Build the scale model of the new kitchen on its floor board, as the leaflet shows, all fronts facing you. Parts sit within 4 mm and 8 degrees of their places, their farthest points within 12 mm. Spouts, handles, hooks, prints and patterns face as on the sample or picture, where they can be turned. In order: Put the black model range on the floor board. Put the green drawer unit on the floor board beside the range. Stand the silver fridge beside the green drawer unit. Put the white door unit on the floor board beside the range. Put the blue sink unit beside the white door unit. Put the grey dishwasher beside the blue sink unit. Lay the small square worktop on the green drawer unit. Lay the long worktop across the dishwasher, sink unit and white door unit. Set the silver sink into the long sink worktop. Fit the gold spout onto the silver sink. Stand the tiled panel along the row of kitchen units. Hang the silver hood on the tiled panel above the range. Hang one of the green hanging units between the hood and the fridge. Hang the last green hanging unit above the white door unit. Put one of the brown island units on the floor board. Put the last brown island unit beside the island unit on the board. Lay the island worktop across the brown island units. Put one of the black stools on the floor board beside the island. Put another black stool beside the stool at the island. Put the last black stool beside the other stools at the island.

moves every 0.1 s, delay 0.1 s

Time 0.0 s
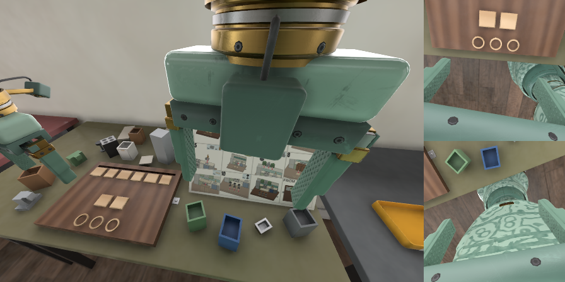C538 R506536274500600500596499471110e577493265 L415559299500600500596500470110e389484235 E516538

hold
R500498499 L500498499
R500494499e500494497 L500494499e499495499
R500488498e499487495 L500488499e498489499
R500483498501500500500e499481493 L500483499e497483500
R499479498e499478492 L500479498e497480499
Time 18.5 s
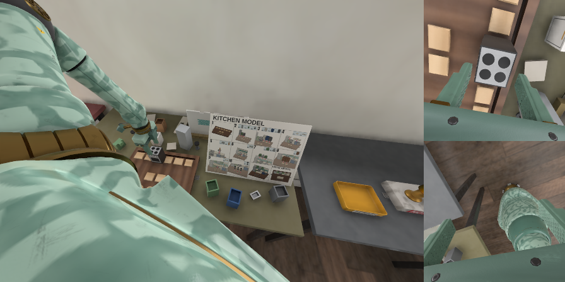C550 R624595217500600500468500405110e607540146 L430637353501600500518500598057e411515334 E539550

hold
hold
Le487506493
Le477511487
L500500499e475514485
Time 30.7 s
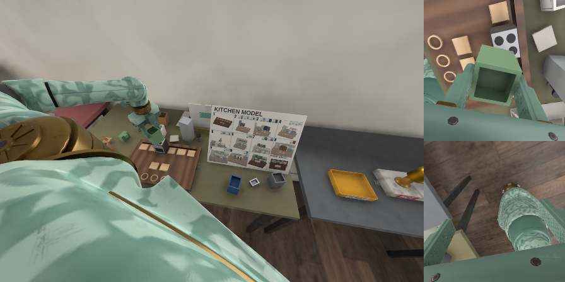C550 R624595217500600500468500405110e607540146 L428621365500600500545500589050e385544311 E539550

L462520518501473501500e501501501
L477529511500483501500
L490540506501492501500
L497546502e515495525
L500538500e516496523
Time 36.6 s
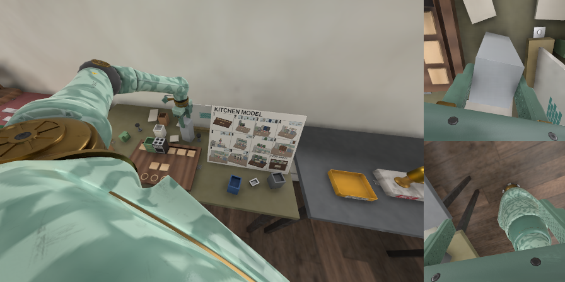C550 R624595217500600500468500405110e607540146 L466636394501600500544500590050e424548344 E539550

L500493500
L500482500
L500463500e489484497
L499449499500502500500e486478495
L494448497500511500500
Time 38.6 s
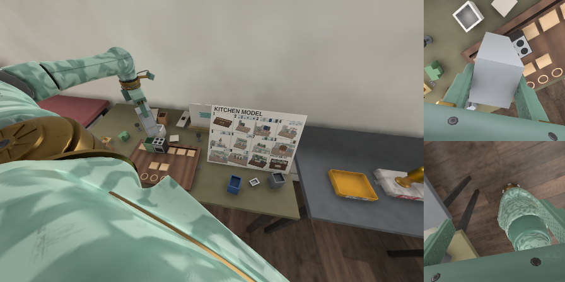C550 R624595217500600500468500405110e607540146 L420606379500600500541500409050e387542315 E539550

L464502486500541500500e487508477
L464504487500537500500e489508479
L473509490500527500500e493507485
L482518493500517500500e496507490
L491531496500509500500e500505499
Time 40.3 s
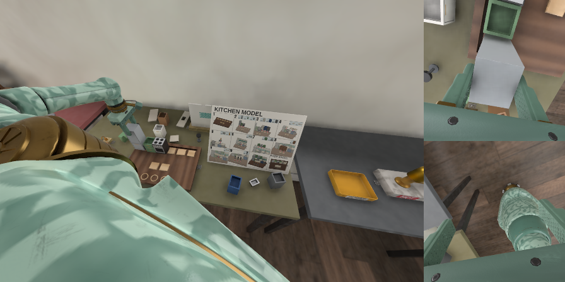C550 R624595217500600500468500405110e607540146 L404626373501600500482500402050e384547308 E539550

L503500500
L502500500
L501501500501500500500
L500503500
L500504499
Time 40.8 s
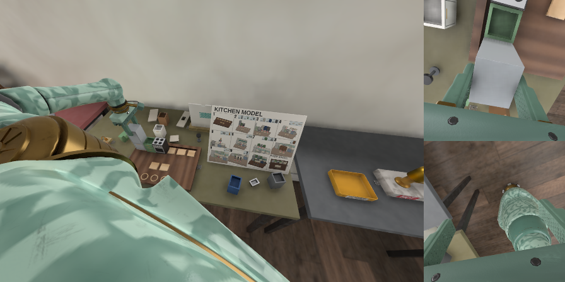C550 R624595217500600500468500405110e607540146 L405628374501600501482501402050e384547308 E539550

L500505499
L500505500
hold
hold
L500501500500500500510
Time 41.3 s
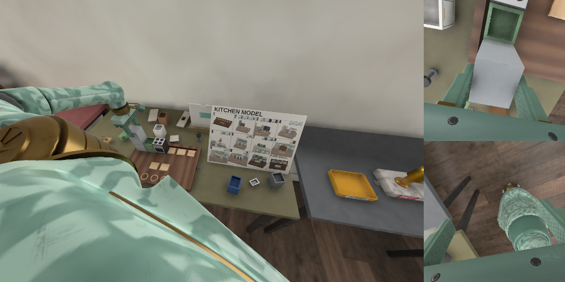C550 R624595217500600500468500405110e607540146 L405630374501600501482501402050e384547309 E539550

L500501500500500500508
hold
hold
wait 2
L500498500
L500491499
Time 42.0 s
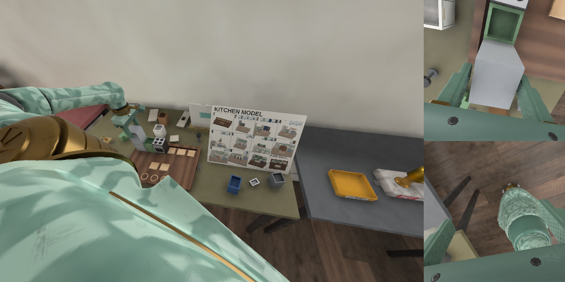C550 R624595217500600500468500405110e607540146 L405630374501600501482501402058e384547309 E539550

L501484500
L504476506
L508472514500499500512
L516478528
L523486540499499500500
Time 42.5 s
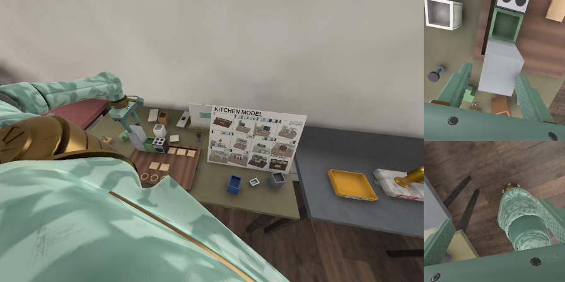C550 R624595217500600500468500405110e607540146 L408619378501600501483501401070e386544313 E539550

L525498544499498500500
L523508541500498501500
L518523534
L514535526501499500500
L509545517501498500500
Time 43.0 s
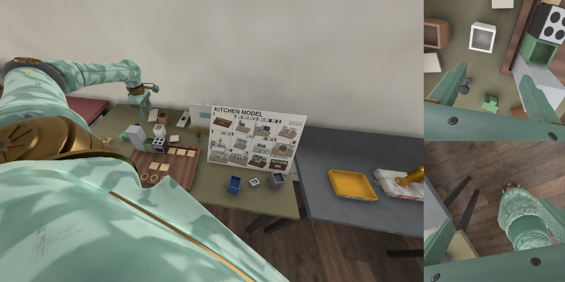C550 R624595217500600500468500405110e607540146 L420626399500600499486499401070e406542335 E539550

L505548510
L502539505
L499525502
L498512500
Le499505498
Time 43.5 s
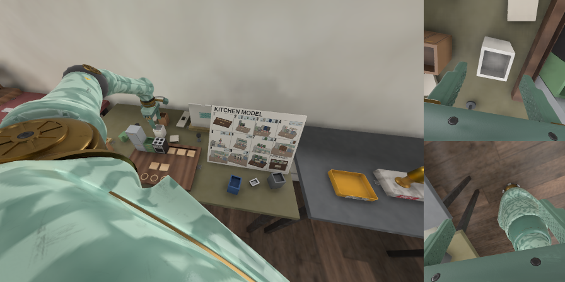C550 R624595217500600500468500405110e607540146 L422643402500600499487499401070e417550340 E539550

hold
hold
hold
L501508499
L502516499500499499500
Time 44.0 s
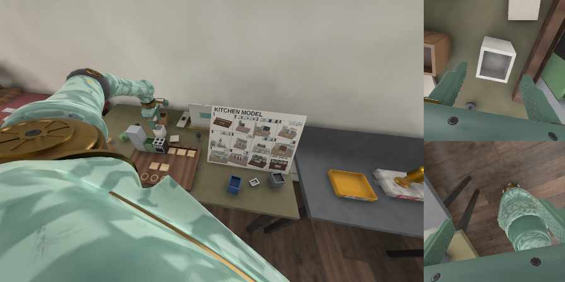C550 R624595217500600500468500405110e607540146 L422644402500600500487500401070e417552340 E539550

L501522499
L500522499
L500519500
L500513500500500499474
L500506499
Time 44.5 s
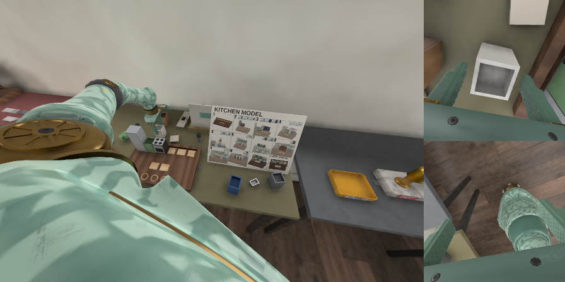C550 R624595217500600500468500405110e607540146 L422656401502600499488500401068e424561341 E539550

hold
L500500500
L500499500
L500492500
L499481501
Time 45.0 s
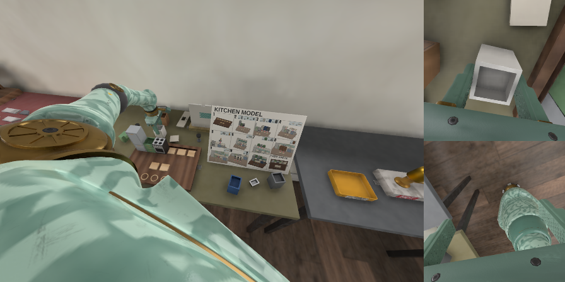C550 R624595217500600500468500405110e607540146 L423654401502600500488500401050e423560341 E539550

L499464500
L501450498500500500500
L504448493
L508453487
L517465476499501500500
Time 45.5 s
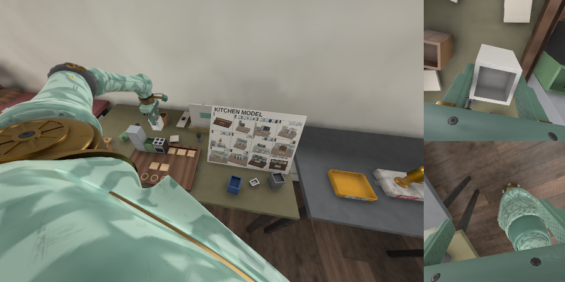C550 R624595217500600500468500405110e607540146 L425630398501600501488501401050e408545336 E539550

L527476464499502501500
L534486453499503501500
L538494448499503500500
L537501450499502500500
L533505454499502500500
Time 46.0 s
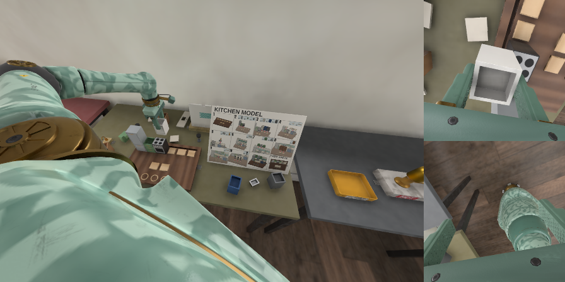C550 R624595217500600500468500405110e607540146 L441625376500600501484501401050e396541326 E539550

L523512468
L513520480
L506533491
L502541497500500500500
L500536500
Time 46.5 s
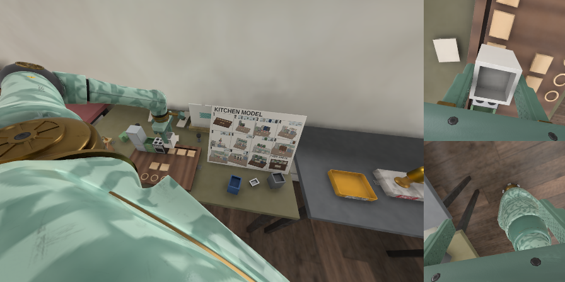C550 R624595217500600500468500405110e607540146 L447639366500600500483500402050e400544329 E539550

L499525499
L499511499
L500503499
hold
hold
L498500500
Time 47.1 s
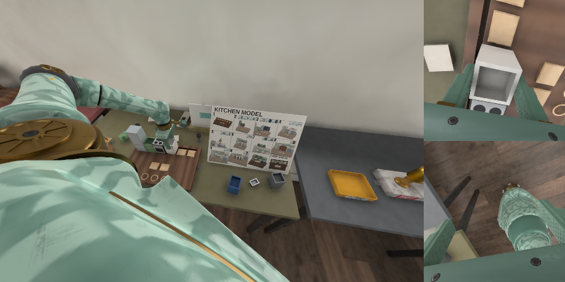C550 R624595217500600500468500405110e607540146 L447645366500600500483500402050e402545331 E539550

L497501499500500499500
L497501498
L497501499499501499500
L498502499
L500502500500500500500
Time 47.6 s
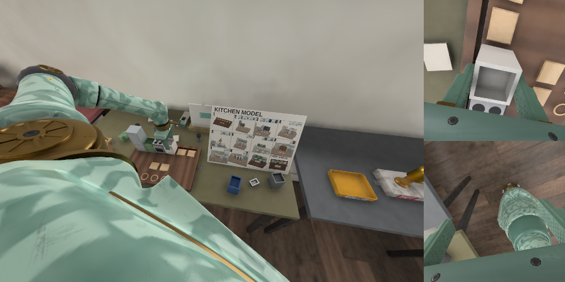C550 R624595217500600500468500405110e607540146 L446647365502600499482499402050e402545331 E539550

L500503500
L500505500
L500506500
L500505500
L500503500
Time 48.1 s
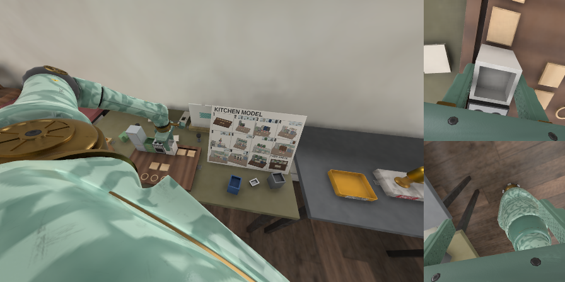C550 R624595217500600500468500405110e607540146 L446649365501600499482499402050e403546332 E539550

hold
hold
L500500499500500500510
L500500499500500500508
hold
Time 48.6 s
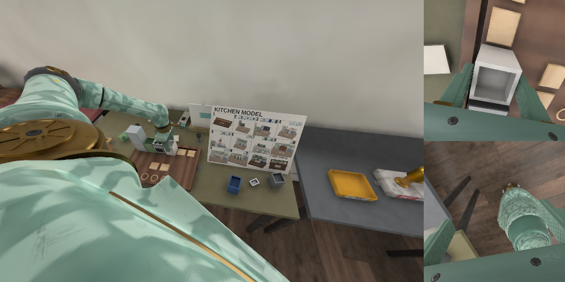C550 R624595217500600500468500405110e607540146 L446649365501600499482500402058e403546332 E539550

hold
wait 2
L500495500
L501486500
L508478496500496500500
L518473489500492500500
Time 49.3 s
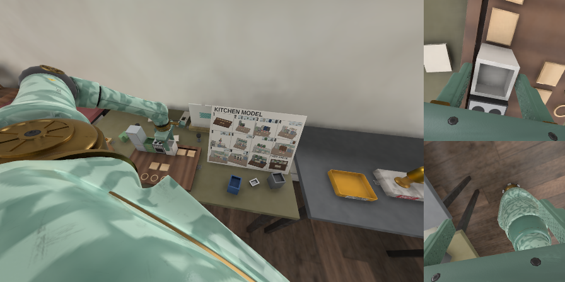C550 R624595217500600500468500405110e607540146 L449643364501600499486500401058e401545330 E539550

L533475480500486500500
L547481473500480500500
L557488467500474500512
L559493465500471500500
L559496465500468500500e540507526
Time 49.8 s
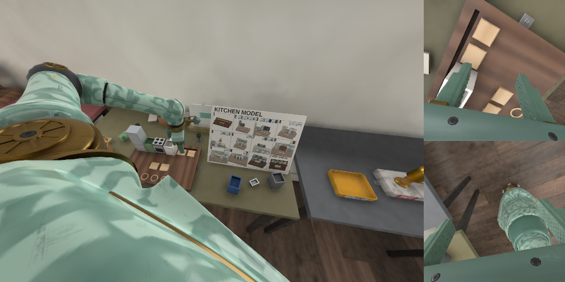C550 R624595217500600500468500405110e607540146 L471635350501600500522500403070e408546336 E539550

L560497464500466500500e547507527
L559499464500466500500e555508525
L559501464500466500500
L559503464500467500500
L560505463500469499500
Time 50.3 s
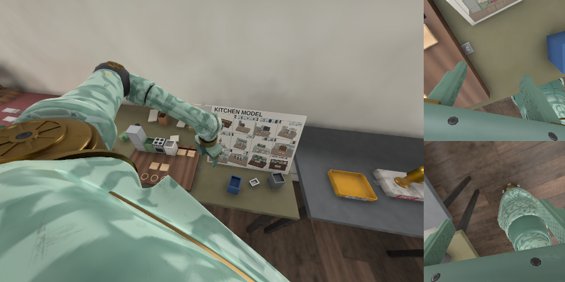C550 R624595217500600500468500405110e607540146 L503635330500600501574501433070e439551348 E539550

L557508466500473499500
L553513468500477499500
L540516475500483499500
L523517485499489499500
L510513494499494499500
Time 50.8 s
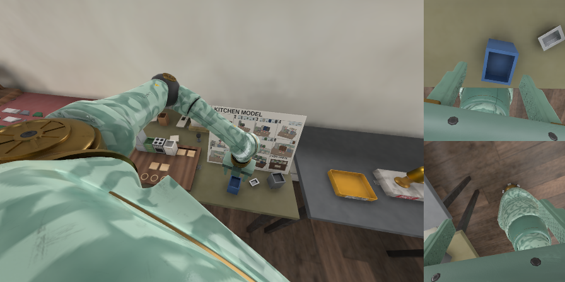C550 R624595217500600500468500405110e607540146 L526643315499600500594500465070e466559346 E539550

L502506499
hold
hold
hold
L498508499
L496516498500500499500
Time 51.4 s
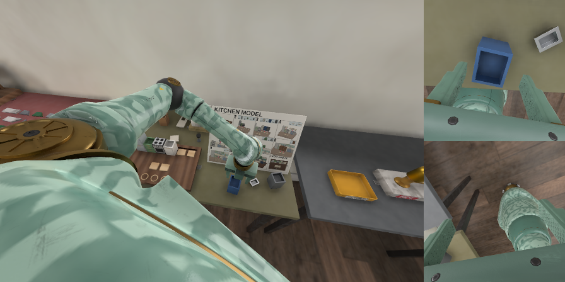C550 R624595217500600500468500405110e607540146 L526644315500600500594500466070e467561345 E539550

L496521498
L497522499
L499518499
L499513500500500500474
hold
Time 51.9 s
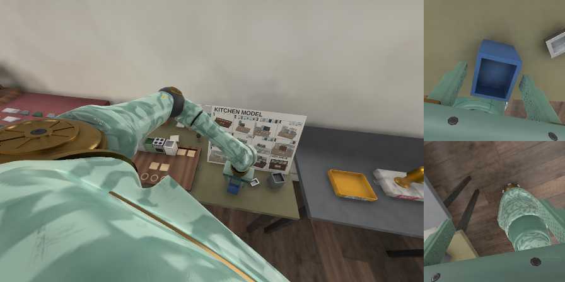C550 R624595217500600500468500405110e607540146 L525654314501600500594499466067e467567343 E539550

hold
L500501500
L500499500
L499492500500501500500
L497482502500503500500
L487473510500508500500
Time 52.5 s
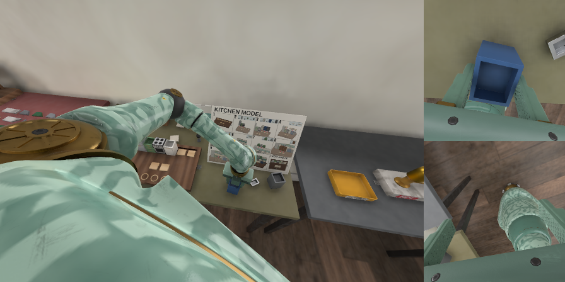C550 R624595217500600500468500405110e607540146 L525653314501600500594499465050e466565344 E539550

L474469519500514500500e469473512
L460473529499522500500
L449478536499529501500
L444485540500534501500
L442489541500537501500
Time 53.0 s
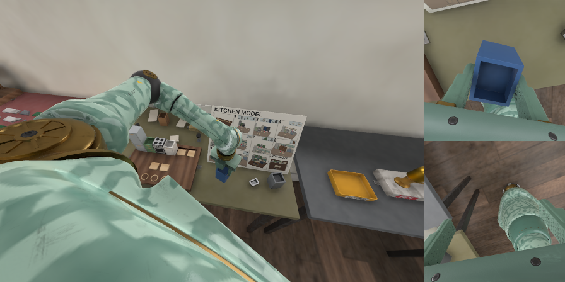C550 R624595217500600500468500405110e607540146 L507640328501600499574499433050e440553347 E539550

L442492540500538501500
L441494541500539501500
L442498541501537501500
L443501541501535501500
L447508537500530501500
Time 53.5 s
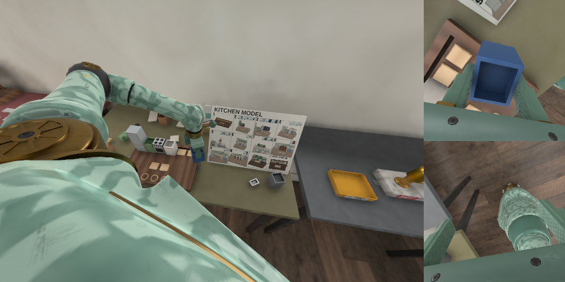C550 R624595217500600500468500405110e607540146 L477637350501600500515500401050e413547338 E539550

L454514532500524501500
L470518521501516500500
L485517511501509500500
L496510503
L499503500500502500500
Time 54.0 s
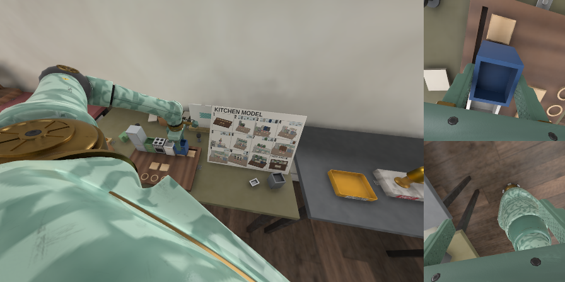C550 R624595217500600500468500405110e607540146 L461645363500600500483500401050e408548335 E539550

hold
L500500500500500500500
L500500500
L498500500
L496501499500500499500
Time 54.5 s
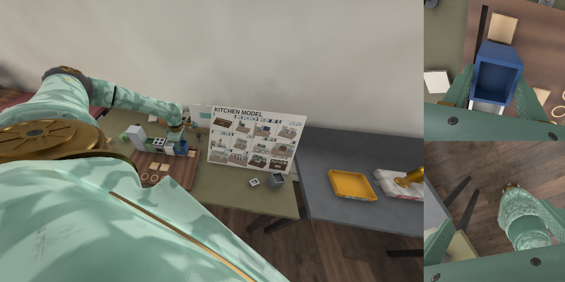C550 R624595217500600500468500405110e607540146 L461645363500600500482500402050e408548335 E539550

L496501499
L497502500500499499500
hold
L499502500
L500503500
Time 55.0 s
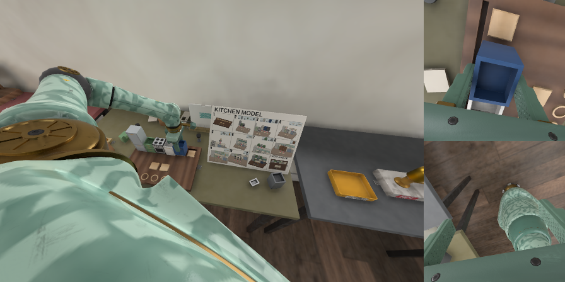C550 R624595217500600500468500405110e607540146 L459647363502600500483500401050e408548335 E539550

L500505499
L500506499
L499506500
hold
L500501500
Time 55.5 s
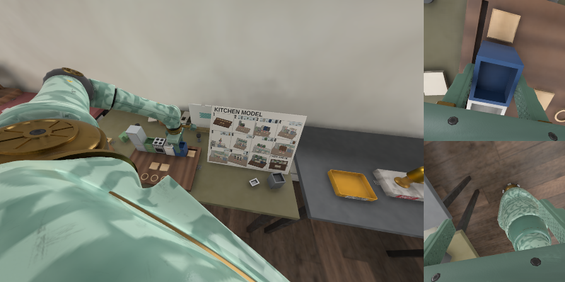C550 R624595217500600500468500405110e607540146 L459649363502600500483500401050e409549336 E539550

hold
hold
L500501500500500500510
L500501500500500500508
hold
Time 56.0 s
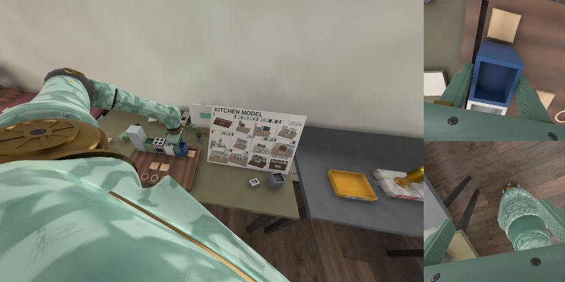C550 R624595217500600500468500405110e607540146 L459650363502600500483500401058e409549336 E539550

hold
L500499499
hold
L500497500500500500512
L500490500500501500500
L503482499500502500500
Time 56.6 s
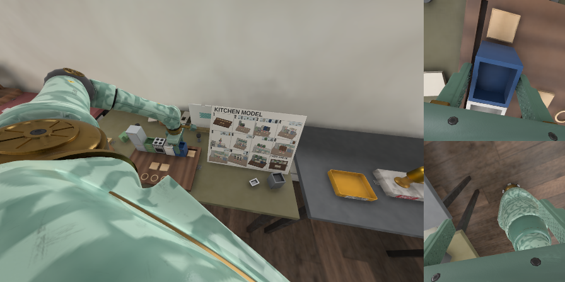C550 R624595217500600500468500405110e607540146 L459649363502600500483500401070e408549335 E539550

L512476496500507500500
L525474491500514500500
L542478486500523500500e517498512
L555484482500531500500e531500520
L561489479499537501500e540502523
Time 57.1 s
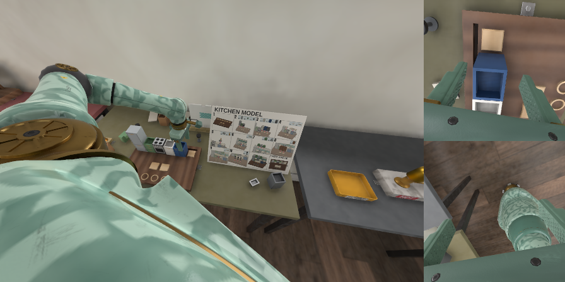C550 R624595217500600500468500405110e608540146 L472637358502600500458501409070e414547339 E539550

L562493478499541501500e546505522
L560496479500543500500e550506519
L558498479500544500500
L556499480499544500500
L555499480499545500500
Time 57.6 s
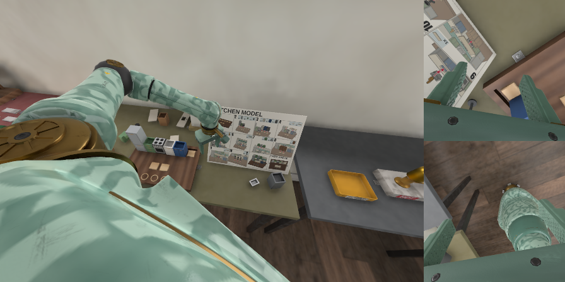C550 R624595217500600500468500405110e607540146 L504634346500600499406500465070e441550348 E539550

L554499481500545499500
L554500481500545499500
L554500481500544499500
L555500480500544500500
L558501480500545500500
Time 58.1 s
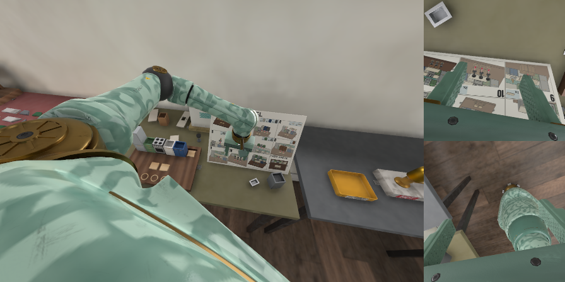C550 R624595217500600500468500405110e607540146 L535634334499600499415499553070e469555346 E539550

L559502479500544499500
L561504478500542499500e556512474
L560506479500538499500e556511468
L556511480500533499500e552513463
L548515483501526499500
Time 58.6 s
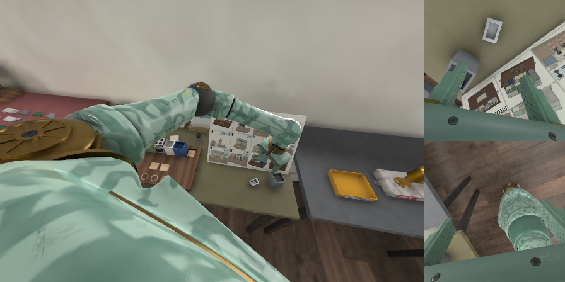C550 R624595217500600500468500405110e607540146 L564637324499600499467500594070e498562331 E539550

L532517489501517499500
L516515495500510499500
L505509500500504499500
hold
L500501502501500499500
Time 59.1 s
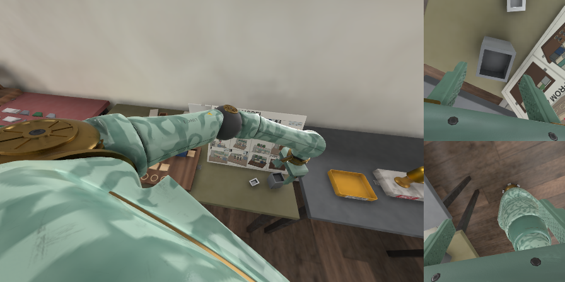C550 R624595217500600500468500405110e607540146 L576643319499600500490500600070e507566320 E539550

hold
L499500500
hold
hold
L499507499
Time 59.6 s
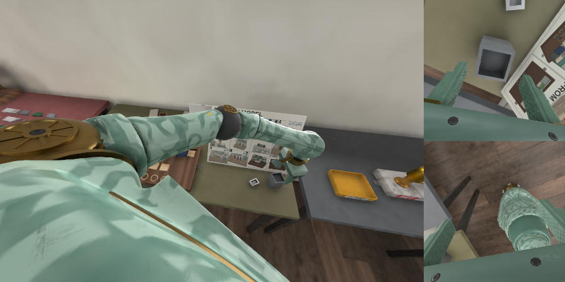C550 R624595217500600500468500405110e607540146 L576644319500600500490500600070e507566320 E539550

L497516498
L497521498499500499500
L498522499
L499518499
L499513499500500500474
